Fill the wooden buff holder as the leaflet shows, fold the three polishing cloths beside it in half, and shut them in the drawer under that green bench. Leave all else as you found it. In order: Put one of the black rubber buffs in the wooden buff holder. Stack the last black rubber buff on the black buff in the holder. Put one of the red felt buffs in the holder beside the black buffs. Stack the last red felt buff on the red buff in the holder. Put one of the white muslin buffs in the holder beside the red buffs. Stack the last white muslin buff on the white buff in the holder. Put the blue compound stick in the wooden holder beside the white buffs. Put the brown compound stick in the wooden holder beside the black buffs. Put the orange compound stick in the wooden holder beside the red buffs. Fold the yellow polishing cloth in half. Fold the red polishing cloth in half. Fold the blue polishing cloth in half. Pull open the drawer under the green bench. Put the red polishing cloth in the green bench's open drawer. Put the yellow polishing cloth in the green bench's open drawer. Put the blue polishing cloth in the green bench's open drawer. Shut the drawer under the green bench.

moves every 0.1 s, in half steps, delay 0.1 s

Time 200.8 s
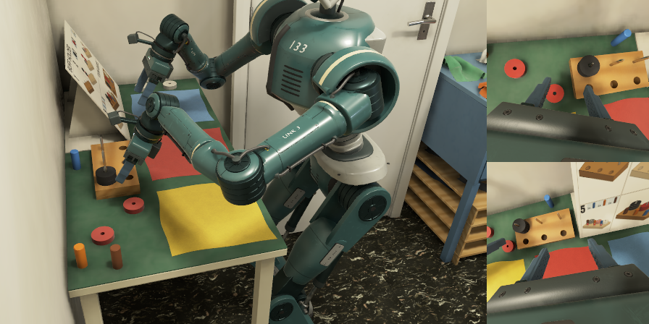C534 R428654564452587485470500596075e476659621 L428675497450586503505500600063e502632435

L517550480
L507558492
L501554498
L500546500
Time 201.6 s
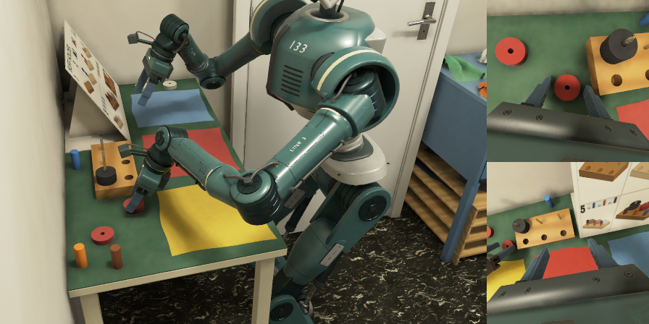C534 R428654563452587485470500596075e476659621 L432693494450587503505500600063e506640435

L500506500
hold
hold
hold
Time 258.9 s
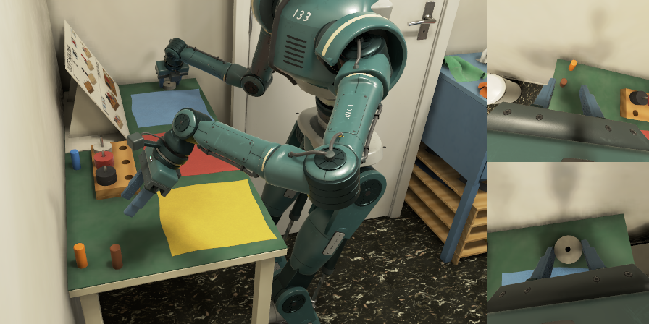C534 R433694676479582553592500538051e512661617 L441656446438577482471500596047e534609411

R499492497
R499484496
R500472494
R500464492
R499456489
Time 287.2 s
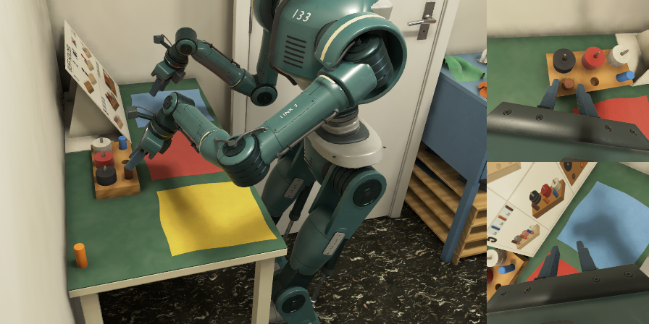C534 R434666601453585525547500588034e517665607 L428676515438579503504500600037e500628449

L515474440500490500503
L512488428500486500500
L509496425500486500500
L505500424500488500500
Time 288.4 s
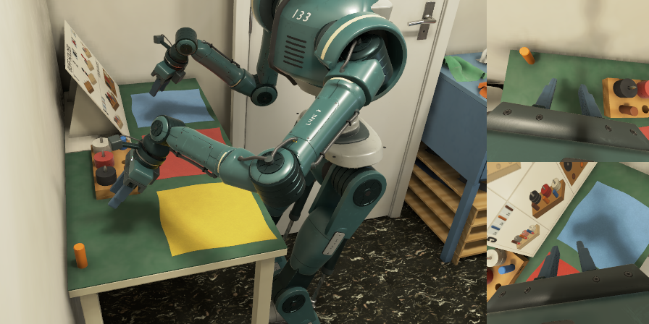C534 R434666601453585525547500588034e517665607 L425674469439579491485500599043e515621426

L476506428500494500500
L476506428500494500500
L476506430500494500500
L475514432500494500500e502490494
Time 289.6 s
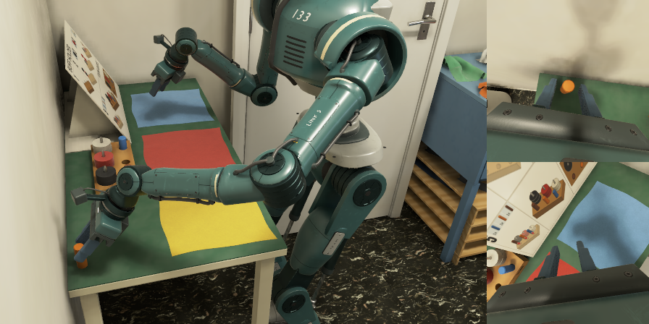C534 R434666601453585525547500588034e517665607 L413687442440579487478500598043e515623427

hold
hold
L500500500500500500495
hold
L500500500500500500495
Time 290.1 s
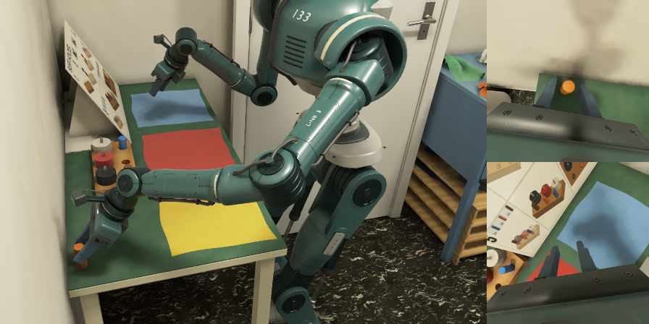C534 R434666601453585525547500588034e517665607 L413687442440579487478500598038e514623427

L500500500500500500495
L500500500500500500495
L500500500500498500495
L500500500500498500495
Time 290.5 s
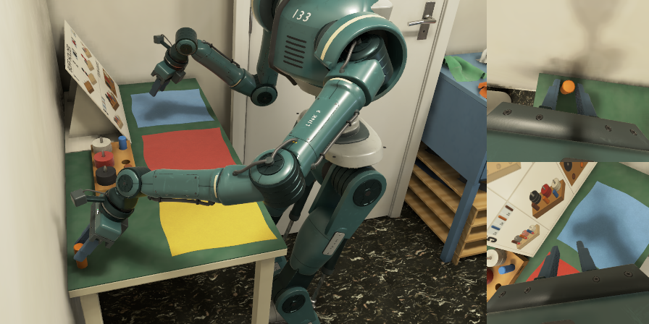C534 R434666601453585525547500588034e517665607 L413687442440579487478500598028e514623428

L500500500500500500495
L500500500500502500495
L500500500500500500495
hold
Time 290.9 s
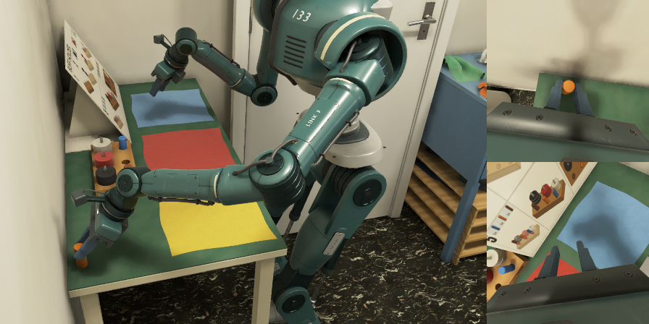C534 R434666601453585525547500588034e517665607 L413687442440579487478500598021e514623428

hold
L500500500500500500495
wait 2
L503492503
L505482504
L507472504
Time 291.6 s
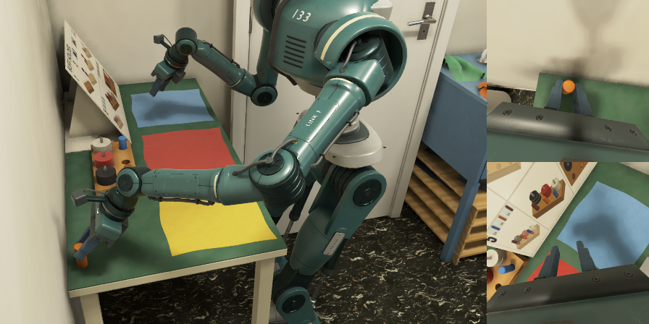C534 R434666601453585525547500588034e517665607 L413686443440579487478500598021e515622427

L510464507
L511454512
L515446513
L520442525501502498500
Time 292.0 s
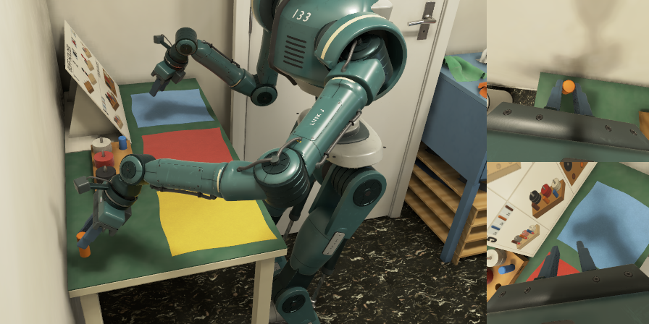C534 R434666601453585525547500588034e517665607 L416678445440579486478500597021e517619423

L521444540501506498500
L520462558500510500500e497484495
L518480570500512500500
L517492579500514500500
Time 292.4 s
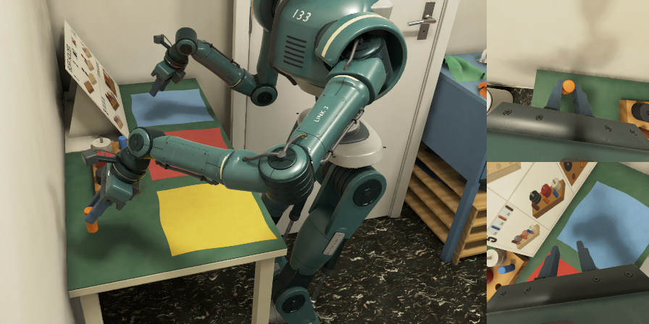C534 R434666601453585525547500588034e517665607 L420668455439579490483500598021e517616422

L519494581500516500500
L519494581500516500500
L517494579500514500500
L517494581500514500500
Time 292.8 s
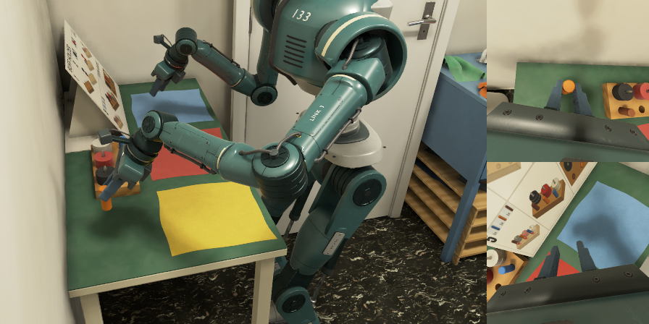C534 R434666601453585525547500588034e517665607 L424666472438579496494500600021e514618426

L517494579500514500500
L519494579500514500500e476504524
L519496579501514498500e473502525
L515494580500516500500e472504531
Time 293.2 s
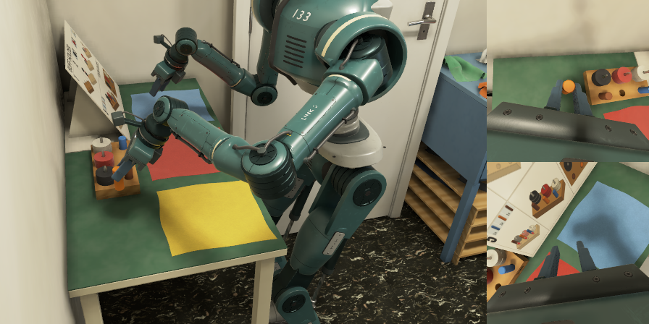C534 R434666601453585525547500588034e517665607 L428665489438579503504500600021e508619431

L511494581500514500500e470504535
L500496580500510500500
L488498578
L480498578
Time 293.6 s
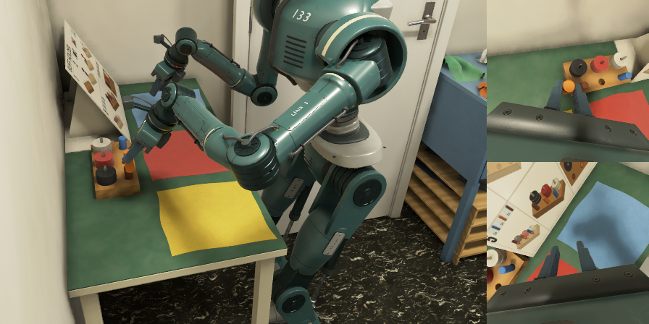C534 R434666601453584525547500588034e517665607 L429664506439579508513500599021e501621441

L477498575
L473498573
L473502575
L476508572
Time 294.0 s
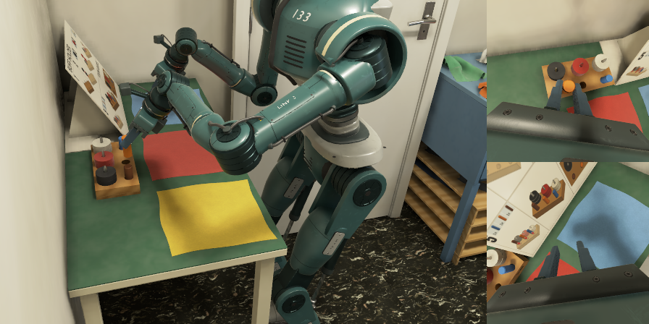C534 R434666601453585525547500588034e517665607 L423664523439579508513500599021e493622456

L477518566
L486532544
L493544521
L499544504
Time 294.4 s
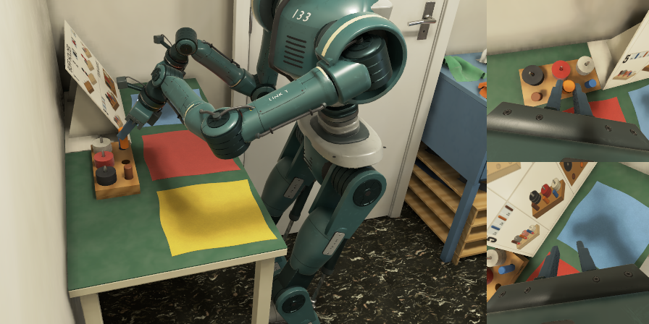C534 R434666601453585525547500588034e517665607 L419670535439579508513500599021e491624467

L500536500
L500524500
L500518500
hold
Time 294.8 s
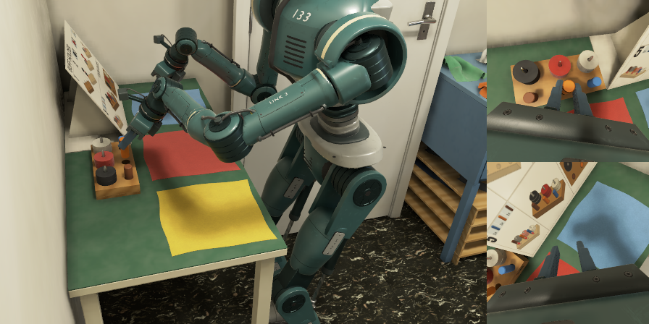C534 R434666601453585525547500588034e517665607 L419677535439579508513500599021e493627468

L500502500
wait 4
L500502500
L500504500
L500506500
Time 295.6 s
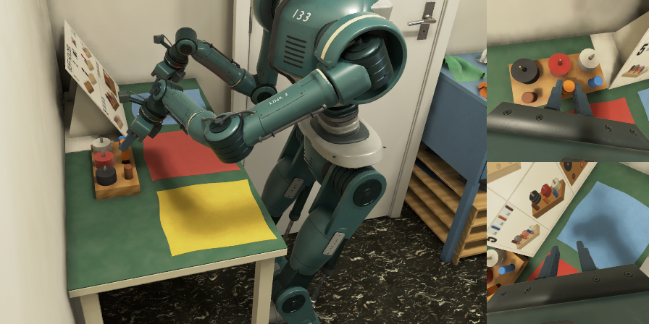C534 R434666601453585525547500588034e517665607 L419678535439579508513500599021e493627468

L500506500
L500508500
L502510501
L502512501
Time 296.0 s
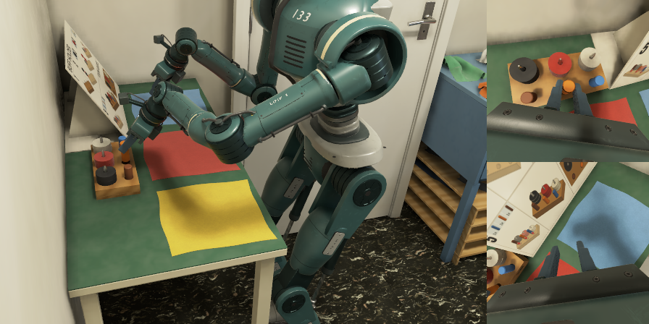C534 R434666601453585525547500588034e517665607 L419679535439579508513500599021e493628468

L500512500
L500512500
L500512500
L500510500
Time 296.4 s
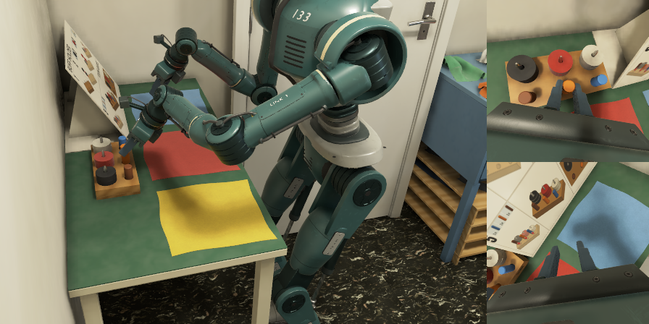C534 R434666601453585525547500588034e517665607 L419682535439579508513500599021e494629469

L500510500
L500510500
L500510500
L500508500
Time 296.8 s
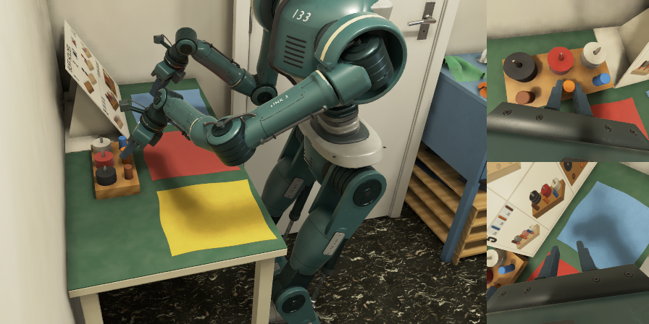C534 R434666601453585525547500588034e517665607 L419684535439579508513500599021e494630469

L500508500
L500506500
L500504500
hold
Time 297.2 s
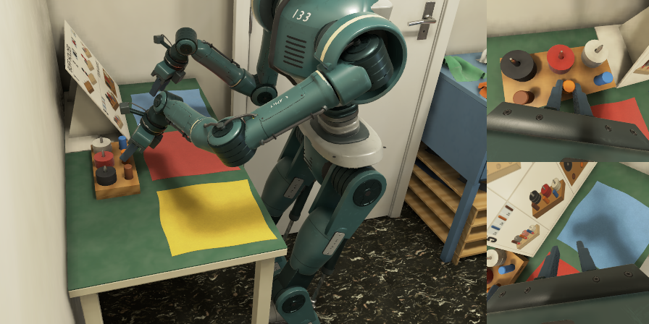C534 R434666601453585525547500588034e517665607 L419686535439579508513500599021e494630470

hold
L500502500500500500513
hold
hold
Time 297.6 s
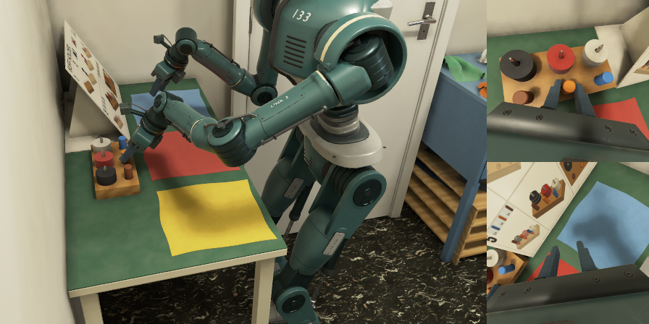C534 R434666601453585525547500588034e517665607 L419686535439579508513500599034e494630470

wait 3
L504492499
L509484499
L511474499
L515468498e495484484
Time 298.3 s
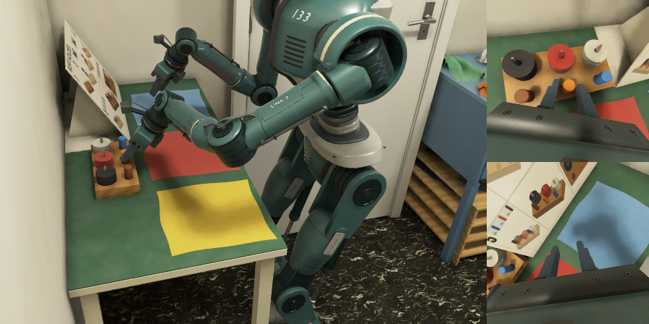C534 R434666601453585525547500588034e517665607 L420684535439579508513500599034e494630468

L520460496
L526456489
L537460476499504496500
L546466460499510491500
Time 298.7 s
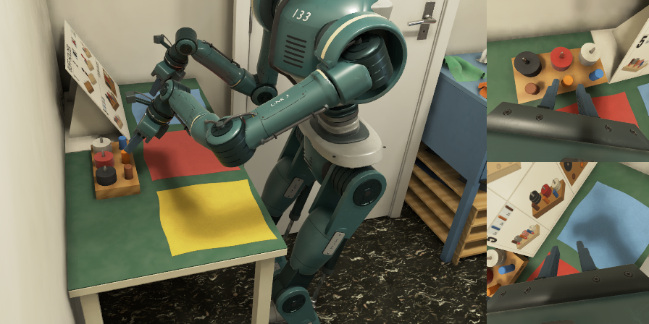C534 R434666601453585525547500588034e517664607 L425675533439579508513500599034e494626461

L548480448498512487500
L547492441496514486500
L546496439496514486500
L546498439496514486500
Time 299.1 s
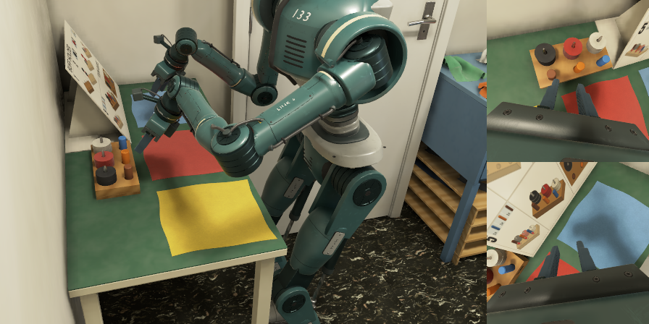C534 R434666601453585525547500588034e517665607 L436671522447584512522500597034e499623447

L545500436496516486500
L542502433494520486504
L536504432492524485500
L533506428492528485505e534468444
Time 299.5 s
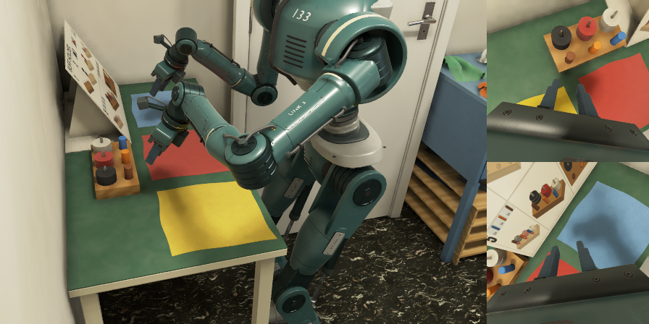C534 R434666601453585525547500588034e517665607 L445671508458589515535501594038e506619433

L533510428491528487500e535468448
L533510428490528486500
L531508428490528486500
L531508428490528486505
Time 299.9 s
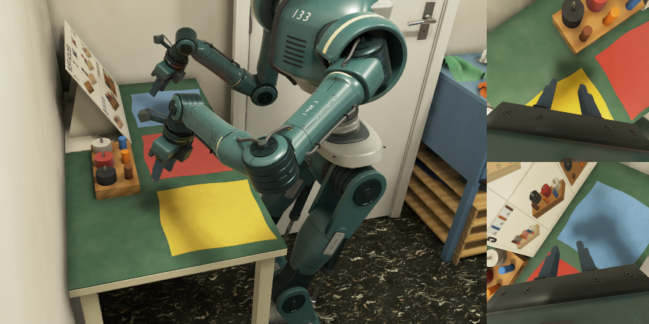C534 R434666601453585525547500588034e517665607 L452672493470594516554503584041e514613423

L531508426490528486500
L530508430491528487500
L526506437493524487500
L520506448493520489503
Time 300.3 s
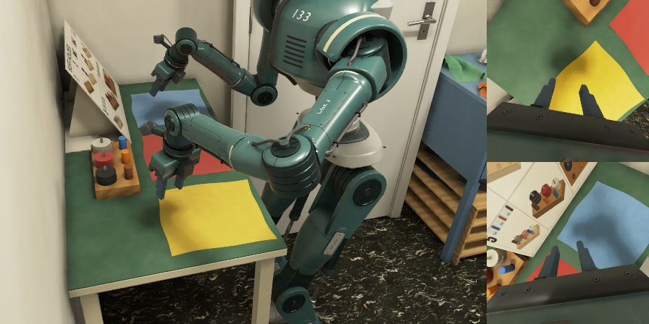C534 R434666601453585525547500588034e517665607 L459674477483597514570502571046e521609417

L517504457494516492500
L514504467495514494500
L510502476495510494500
L505502485
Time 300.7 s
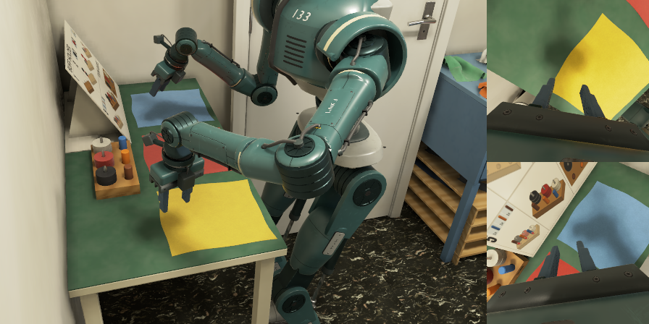C534 R434666601453585525547500588034e517665607 L462675469490599512578500562049e524607415

L502500492
hold
hold
L500500500
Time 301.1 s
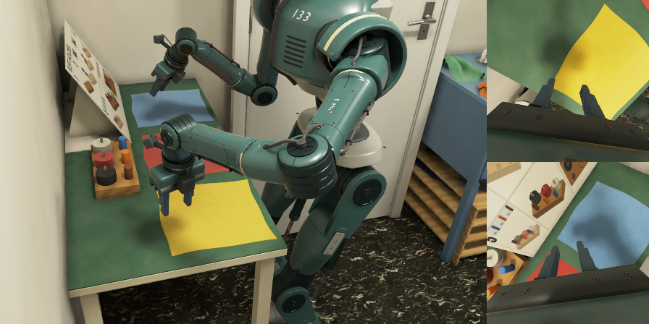C534 R434666601453585525547500588034e517665607 L463675467491599511579500561049e525607414

L500500500500502500500
hold
hold
B499500500
B490500500
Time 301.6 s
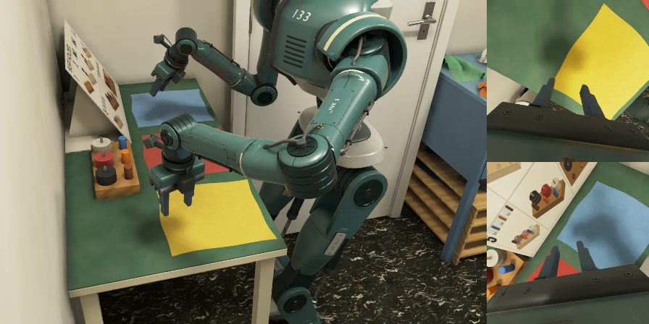C534 R434666601453585525547500588034e517665607 L463675467492599512579500561049e525607414

B476500501
B460500502
B451500502
B451500501
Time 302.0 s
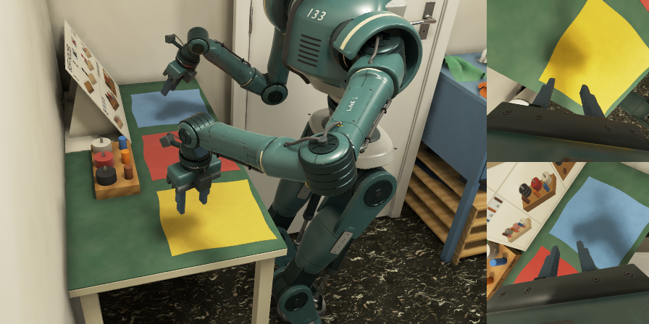C534 R448666605453585525546500589034e531665611 L478675471492599512579500561049e539607419

B460500501
B473499501
hold
hold
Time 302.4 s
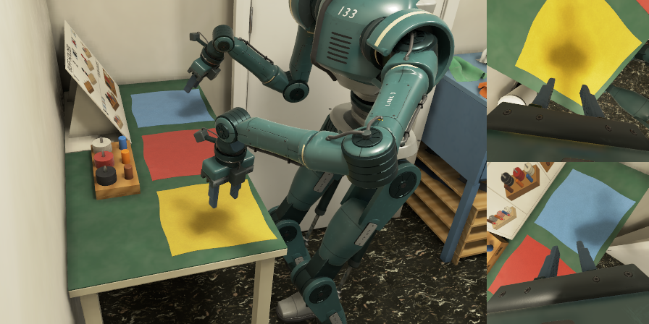C534 R460666609452584525546500589034e543665615 L490674475491599511579500561049e552607423

hold
hold
hold
hold
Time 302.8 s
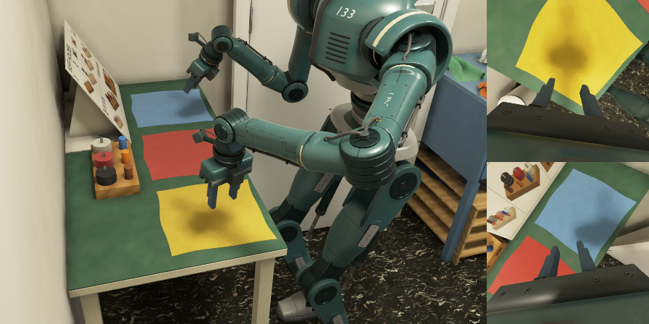C534 R459666609453585525546500589034e542665615 L489675475491599511579500561049e551607422

hold
R500498500 L500498500
R500486500e500486500 L500486500e500486500
R500470500e500470500 L500470500e500470500
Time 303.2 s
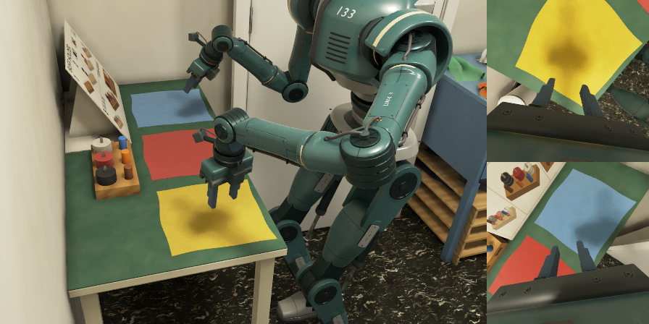C534 R459665609453585525546500589034e542664615 L489674475492599512579500561049e551606422

R500458500e498460499 L500458500e500458500
R500454500e496458501 L500454500e500458500
R500456500e497458501 L500456500e500458500
R500468500e506462500 L500470500e500464500
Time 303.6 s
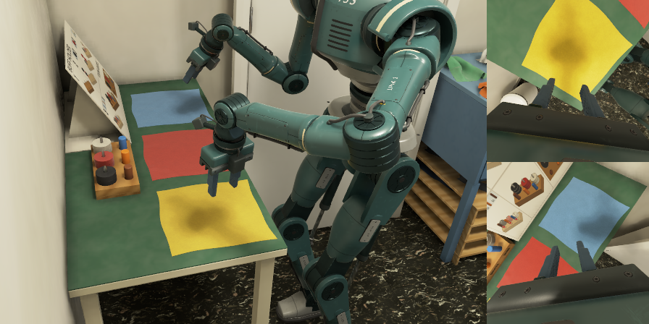C534 R459656609453585525546500589034e541655615 L489664475491599512579500561049e551597422

R500486500e506478500 L500486500
hold
hold
hold
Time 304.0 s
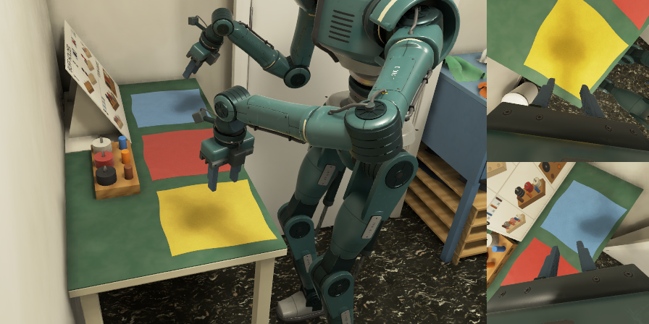C534 R459654608453585525546500589034e542652615 L489662475491599512579500561049e551594422

hold
hold
Re494490534
Re487480567
Re481472580 L500500500
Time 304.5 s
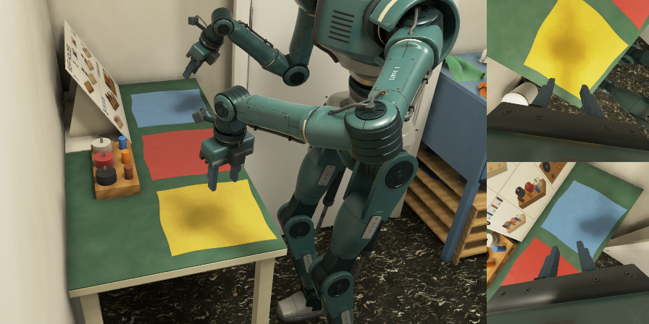C534 R459654608452584525546500589034e541650622 L489662475491599512579500561049e551594422

Re479466579
Re478460577
Re475456572
R499500502e474454567
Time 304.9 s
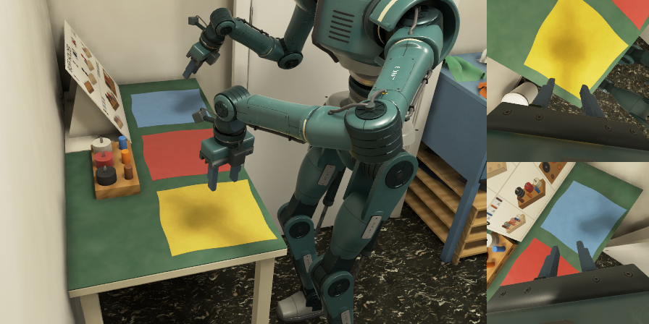C534 R459654608452584525546500589034e536642638 L489662475491599512579500561049e551594422

Re472450562
Re471444558
Re468440555
Re467438550
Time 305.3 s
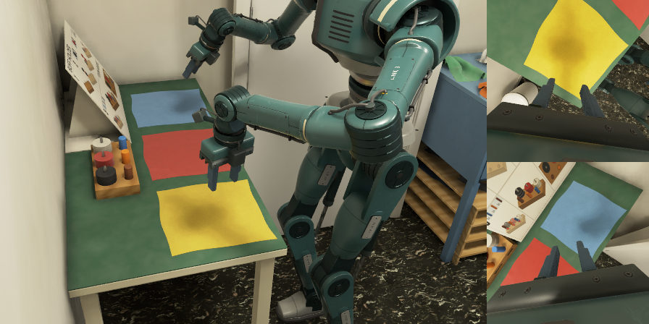C534 R459654608452584525546500589034e529630651 L489662475491599512579500561049e551594422

R500498500e467438544
Re469436538
R499498502500502500500e469436532
Re471438526
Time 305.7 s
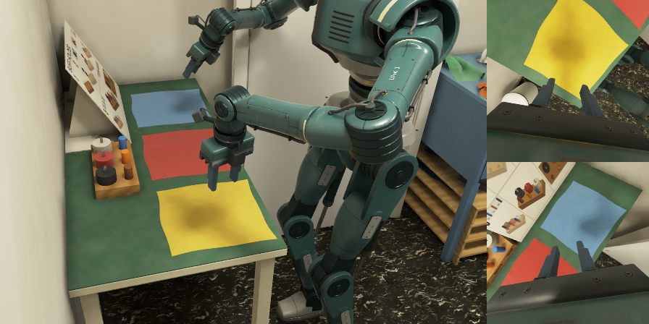C534 R459654608452584525546500589034e522617659 L489662475491599511579500561049e551594422

Re472442521
Re476446517
R500502500
hold
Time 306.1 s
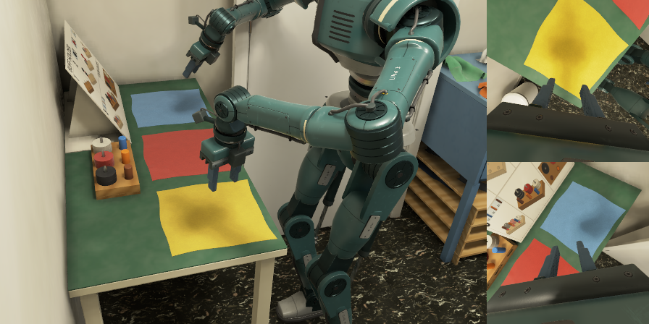C534 R459654608452584525546500589034e520612661 L489662475491599512579500561049e551594422

hold
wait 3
B501504494
B503512483
B504520471
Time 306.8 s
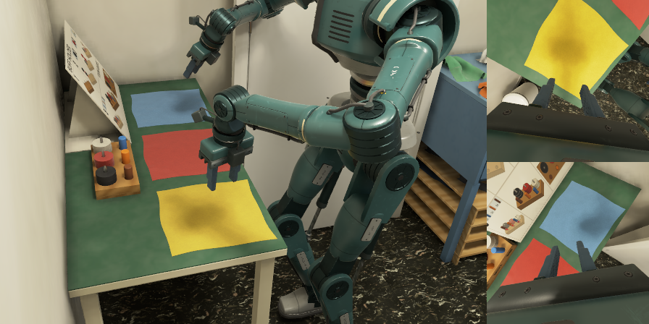C534 R461654609453585526548500588034e523612660 L488662475492599511580500560049e548594421

B506526464
B507529460
B507528460
B506524465
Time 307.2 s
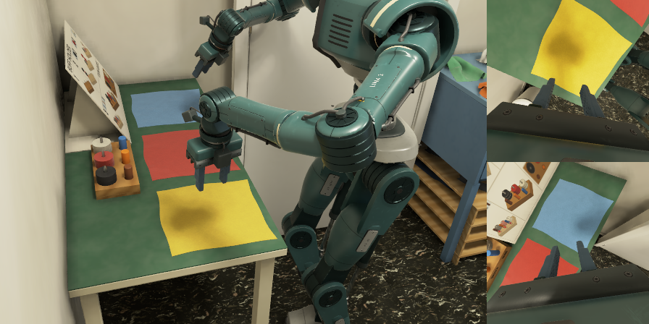C534 R469654610456584531558500581034e537612654 L480662474493599513587500550049e535594413

B504518474
B502509486
hold
hold
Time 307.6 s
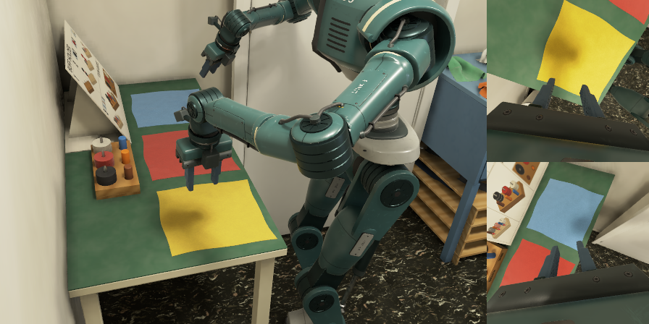C534 R473654610458584533562500578034e543612651 L477662474494599513589500545049e528594411

hold
hold
hold
hold
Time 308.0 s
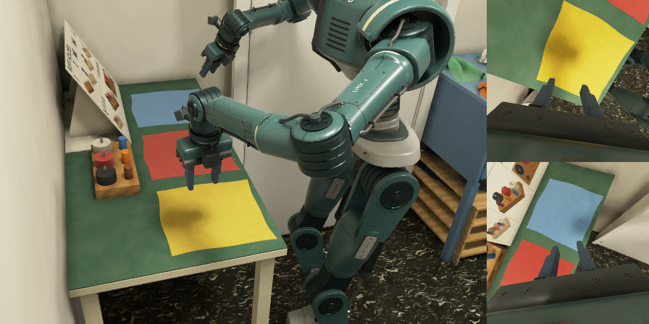C534 R473654611458584533562500579034e542612651 L477662474494599513589500546049e528594411

hold
R499504492498502500500 L502502500
R498506482494504499500 L502504498
R499510472490508499500 L504506497498502500500
R498514464488510499500 L506508497496504500500
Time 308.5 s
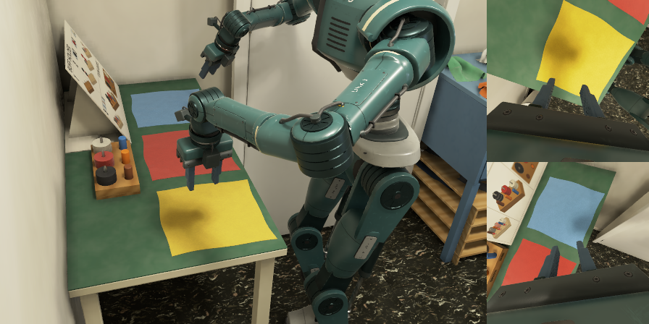C534 R472655608459586532564502577034e541615649 L478663474494599513589500545049e529594411

R498518453484512500500 L508512497496504498500
R497522445480514500500 L511514495498504498500
R496526433476516499500 L513514494496504500500
R495528425474518499500 L513516494496506500500
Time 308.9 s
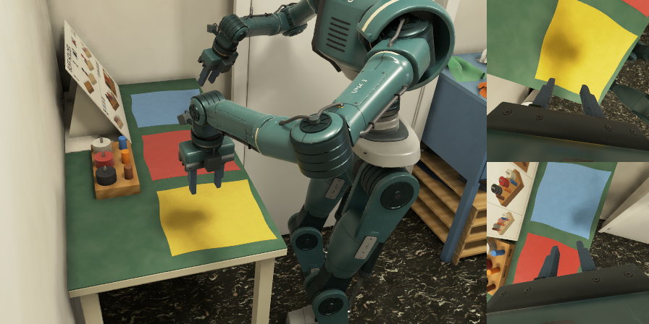C534 R472659597462589524571511569034e538625641 L480665473495599511590500543049e529595411

R495528425472520499500 L513518494496506498500
R495528423472520499500 L513518494496506498500
R495528421472520499500 L515518494494506497500
R493528423474520499500e499544441 L515518494494506499500
